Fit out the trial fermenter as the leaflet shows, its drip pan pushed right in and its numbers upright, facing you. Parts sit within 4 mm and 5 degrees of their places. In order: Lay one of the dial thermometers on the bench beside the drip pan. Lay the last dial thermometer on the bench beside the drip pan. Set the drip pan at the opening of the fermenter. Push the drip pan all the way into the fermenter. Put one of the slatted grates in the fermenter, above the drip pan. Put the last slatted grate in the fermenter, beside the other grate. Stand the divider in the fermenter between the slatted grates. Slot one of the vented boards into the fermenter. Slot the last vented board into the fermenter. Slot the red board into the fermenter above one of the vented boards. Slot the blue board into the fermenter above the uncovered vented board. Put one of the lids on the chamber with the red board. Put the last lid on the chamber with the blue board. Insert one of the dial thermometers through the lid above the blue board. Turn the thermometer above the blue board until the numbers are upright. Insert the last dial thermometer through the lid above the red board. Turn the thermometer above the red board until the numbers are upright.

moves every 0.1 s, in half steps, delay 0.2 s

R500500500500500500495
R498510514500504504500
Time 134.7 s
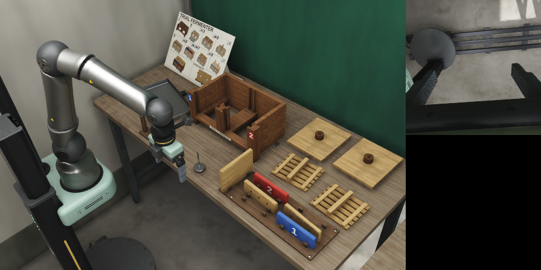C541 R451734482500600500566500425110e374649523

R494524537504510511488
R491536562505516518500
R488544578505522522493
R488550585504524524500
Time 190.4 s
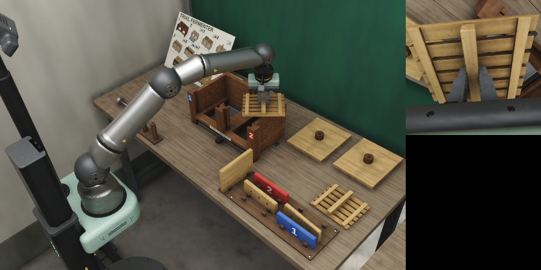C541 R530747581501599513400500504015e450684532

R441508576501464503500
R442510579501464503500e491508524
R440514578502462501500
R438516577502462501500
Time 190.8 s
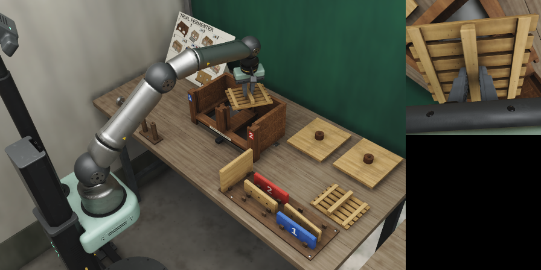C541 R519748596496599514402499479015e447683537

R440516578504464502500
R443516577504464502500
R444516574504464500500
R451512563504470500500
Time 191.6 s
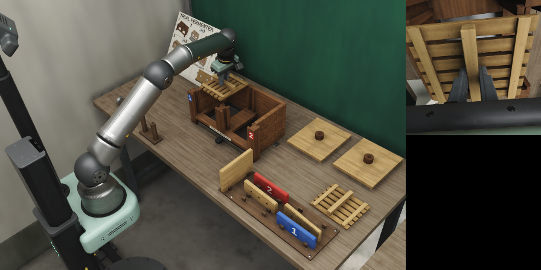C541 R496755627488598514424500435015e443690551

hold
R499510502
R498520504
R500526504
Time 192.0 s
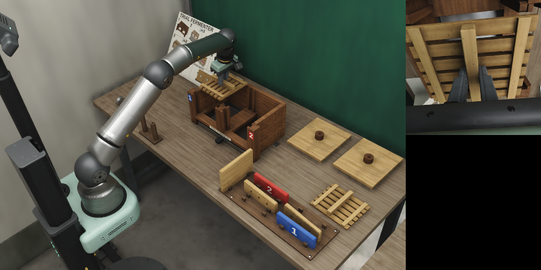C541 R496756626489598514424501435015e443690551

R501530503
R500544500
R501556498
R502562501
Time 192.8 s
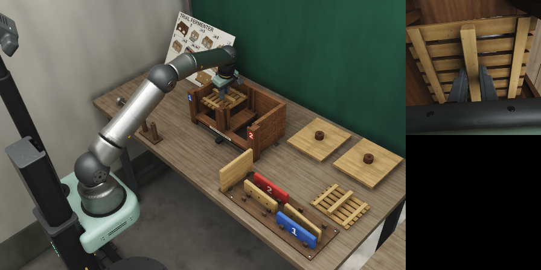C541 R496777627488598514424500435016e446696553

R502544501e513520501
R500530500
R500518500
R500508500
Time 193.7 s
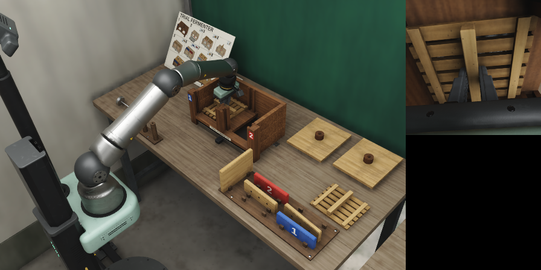C541 R496789628489598514424501435015e448701554

hold
hold
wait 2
R500476500
R500452500
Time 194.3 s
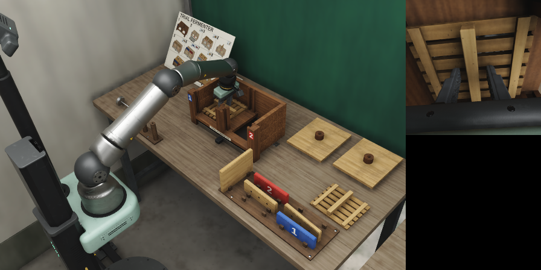C541 R496789628489598514424501435037e448701554

R500428500
R500416500
R500410500
R500416500
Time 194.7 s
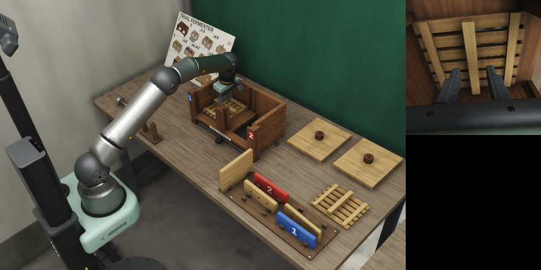C541 R496779628489598514424501435037e446697553

R500434500
R500456500
R500478500
hold
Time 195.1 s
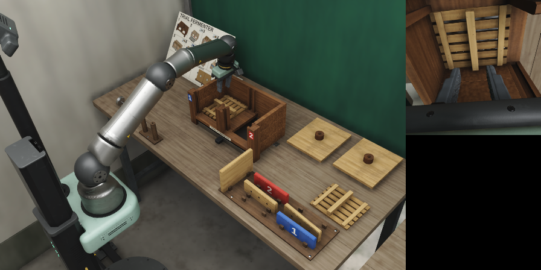C541 R496760628489598514424501435037e443692552

hold
hold
B500497500
B500487500
B500474500
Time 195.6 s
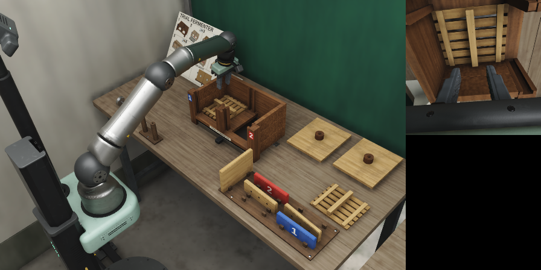C541 R496759628489598514424501435037e444692551

B500461500
B500451500
B500443500
B500439500
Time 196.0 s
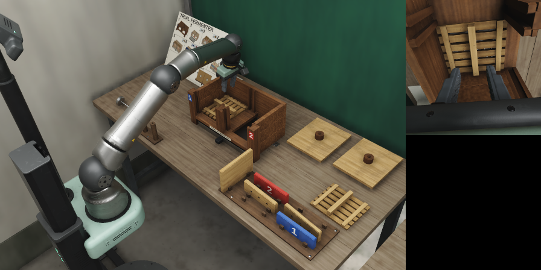C541 R505759618489598514424501435037e454692540

B501439500
B501442500
B499448500
B499457500
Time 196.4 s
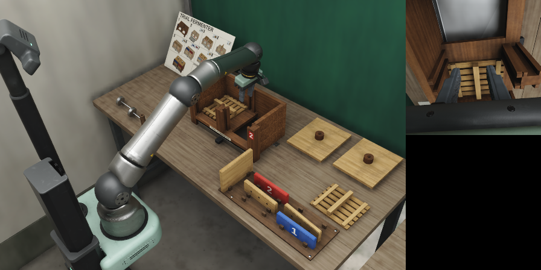C541 R523759598489598514424501435037e472692520

B501468500
B501481500
hold
R497498501
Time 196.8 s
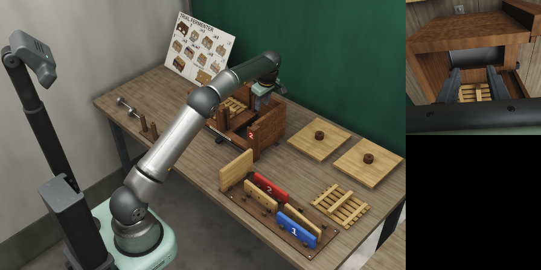C541 R534759586488598514424501435037e481692510

hold
hold
hold
hold
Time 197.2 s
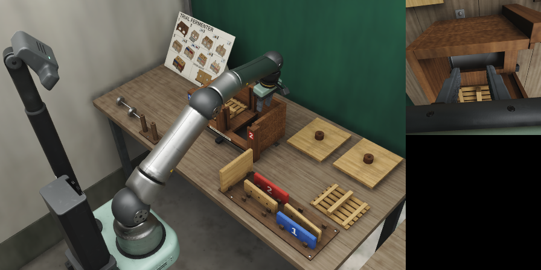C541 R534759585489598514424501435037e482692509

R509486484501494498500
R519476467500484496500
R533490447500474496500
R542514431500468496500
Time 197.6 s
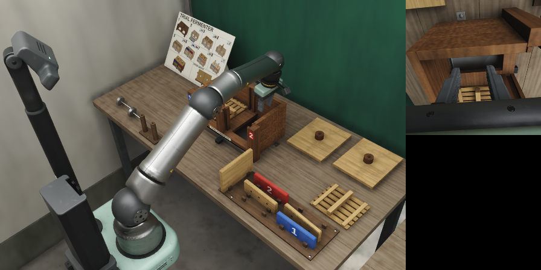C541 R536756581489598514428502431037e482690507

R548524423501466494500
R548524423502464492503
R547526425499464493500
R548526423499464493500
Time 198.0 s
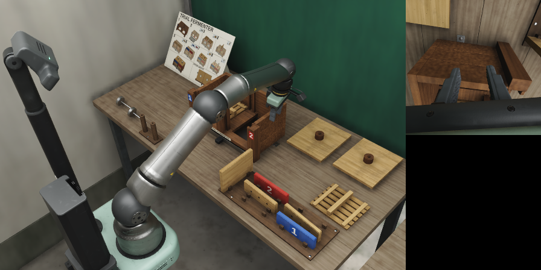C541 R546760565491599512448505414037e486687498

R546526422499464493500
R546524422499464493504
R546524424498464495500
R547526425498464495500
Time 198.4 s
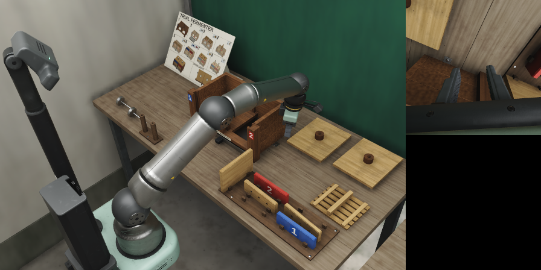C541 R556765550493599509471507405039e490687492

R547526425500464496500e528514458
R546526422498464495500e527516455
R548524423498464495500e525518461
R547526425498464495500
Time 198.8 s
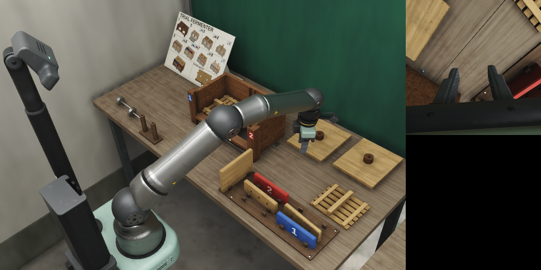C541 R566771534495600507498507400041e495689483

R546526424497464497500
R546524422497464497503
R547526425498464495500
R548526423498464495500
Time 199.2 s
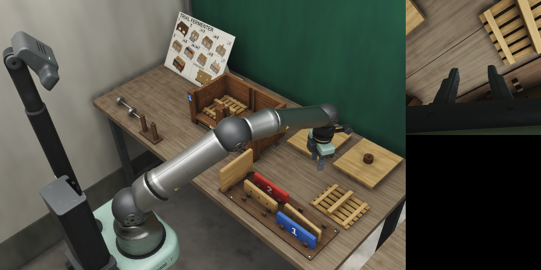C541 R576776517496600504526505404041e500693475

R546524424497464497500
R545524426497464497500
R539520439497470497500
R530516454496478498500
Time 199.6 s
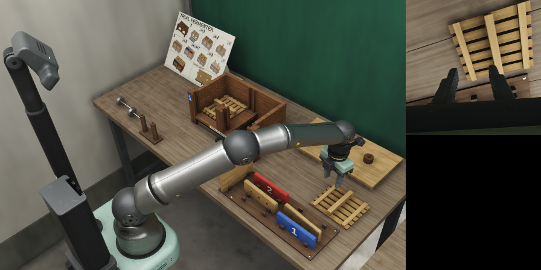C541 R588782498499600501555502416044e506702466

R514508478498488499500
hold
hold
R500500500
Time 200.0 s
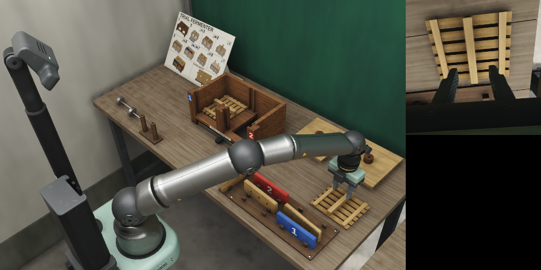C541 R592784492500600500563500423044e508706464

R502504501
R506522507
R507542514500498500500
R504554511
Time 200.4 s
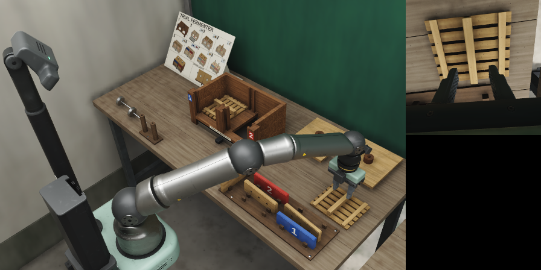C541 R592786492500600500563500422044e509707464

R503556503
R502552501
R499544502
R500532500
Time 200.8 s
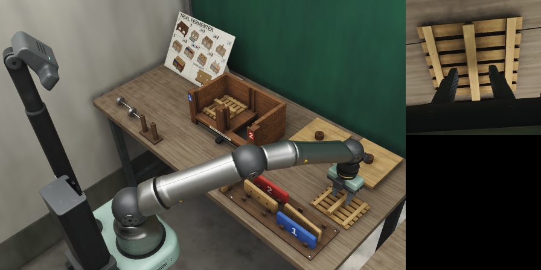C541 R593797494500600500564500423044e511712466

R500522500
R500510500
hold
R501500498500500500460
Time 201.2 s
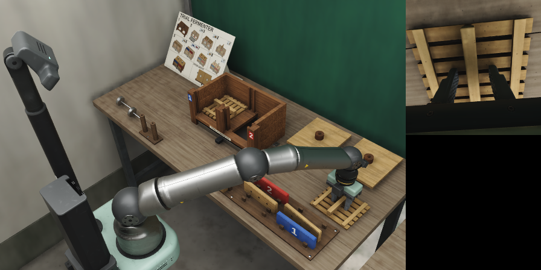C541 R593803494500600500564500423044e512716466

R500500500500500500460
R500500500500500500467
hold
hold
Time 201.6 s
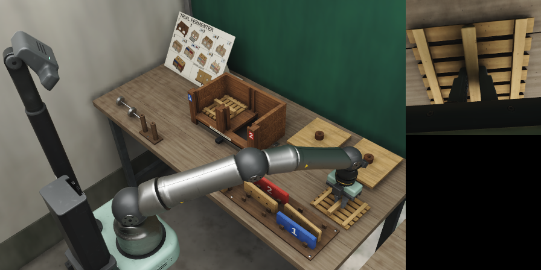C541 R593803494500600500564500423015e512716466

hold
R500476500
R499448502
R495420506500496500500
R488410517500490500500e484452497
R474416539500480500500e479448503
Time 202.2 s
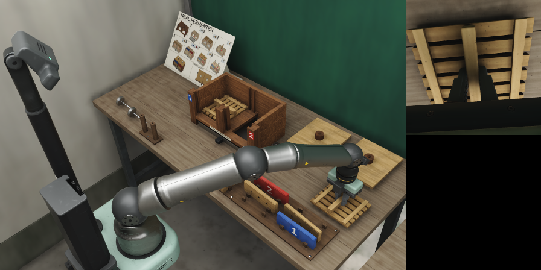C541 R593798494500600500564500423015e511713466

R459432561500470500500e474446514
R451444574500466500500e473450521
R449448573500464500500e475456521
R448450575500464500500e476460524
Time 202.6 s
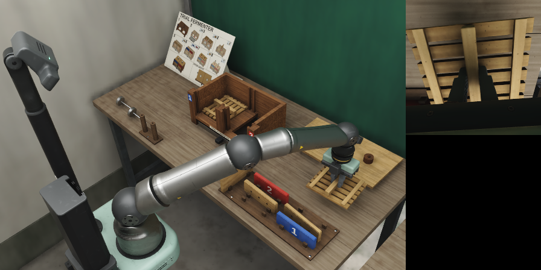C541 R587781502500600500574500433015e506702467

R450450576500464500500
R450450576500464500500
R450452576500462500500
R447456577499462502500
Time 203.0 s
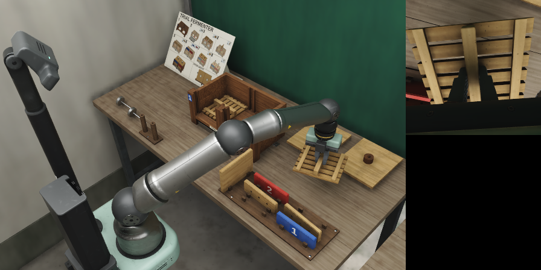C541 R575768520501600500591499459015e499691474

R448460575499464502500
R447464577500464500500
R446468579502464501500
R446472581502464501500
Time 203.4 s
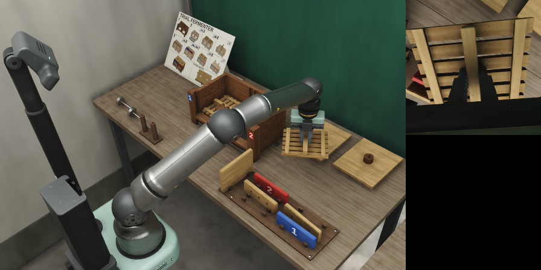C541 R563759537500600499599500487015e494687481

R447478582500464500500
R445480582500464500500
R444486584500464500500e490512542
R444490584500464500500
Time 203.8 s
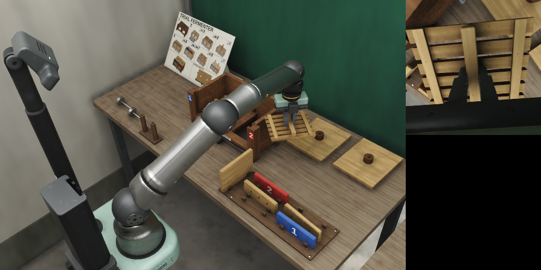C541 R553753553500600500599500511015e491687487

R444492584500464500500
R441492585500462500500
R441494585500462500500
R444496584500464500500
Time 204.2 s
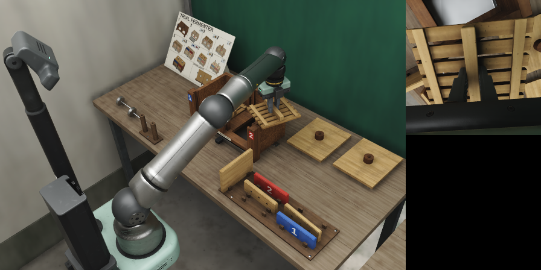C541 R540751572500600500592500538015e489690498

R446502579500466500500
R462522553502478501500
R483538527502490501500
R497526507500496500500
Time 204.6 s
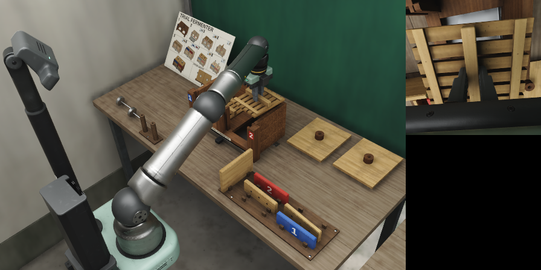C541 R527751592500600500577500564015e483698513

R499508502
hold
hold
R501512498
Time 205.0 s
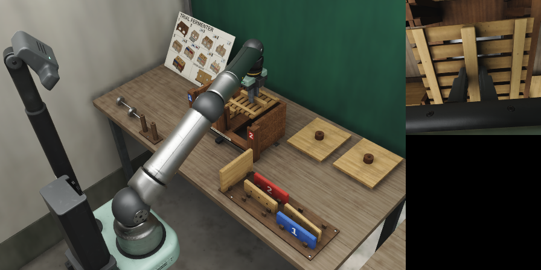C541 R525756594500600500575500566015e483699514

R501522498501500498500
R502528501
R502530501
R502544501
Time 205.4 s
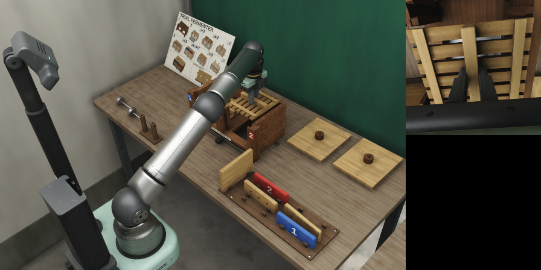C541 R526758593500600500575500566015e483699513

R502556501
R501562503
R500562500e517524501
R500562500
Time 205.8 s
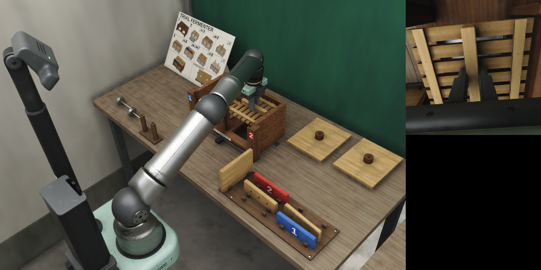C541 R526768594501600500575500566015e485701513

R502560501
R502552501
R502542501
R500530500
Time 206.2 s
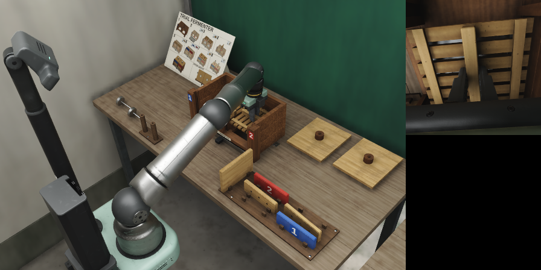C541 R526784594500600500575500566015e488708514

R500520500
R500508500
hold
hold
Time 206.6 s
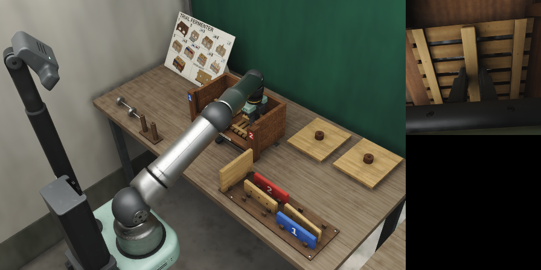C541 R526789594500600500575500566015e489710514

hold
R500502500500500500522
hold
hold
hold
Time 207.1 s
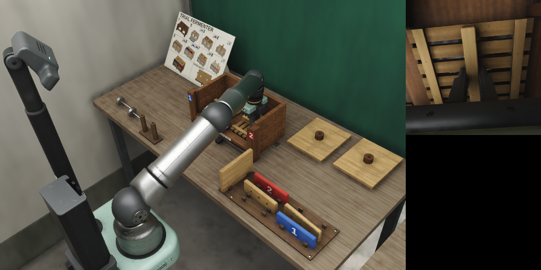C541 R526790594500600500575500566033e489710514

hold
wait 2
R500468500
R501436498
R497412492500506500500
